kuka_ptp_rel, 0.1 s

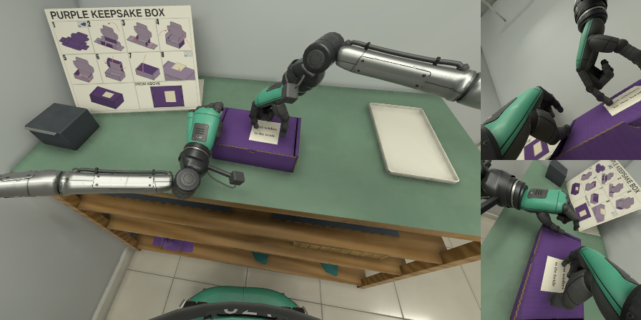R joints 89 38 -89 93 88 -59 -6, 516 -51 89, -7 -13 -99, 48 86 -15, 41, tips 15 10 124, 12 88 125, 6 44 74, -10 40 66, -21 39 60. L joints 68 47 -103 114 133 71 -65, 545 80 98, 86 -13 -50, -50 7 -86, 16, tips 15 -26 124, 15 -69 125, 7 -43 74, -10 -40 66, -22 -39 60. Torso joints 273. Base. Head 3 47. Camera 117 3 469, 61 3 -79, 5 -100 -1

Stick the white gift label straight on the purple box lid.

R: PTP_REL {A1 0.39, A2 0.83, A3 -0.54, A4 2.24, A5 -0.61, A6 0.27, A7 1.67}
R: GRIP(41.0)
R: SET_index({index_x 1.0, index_y -1.1, index_z -0.3})
L: PTP_REL {A1 0.06, A2 0.08, A3 0.02, A4 0.13, A5 0.05, A6 0.00, A7 -0.08}
L: GRIP(38.6)
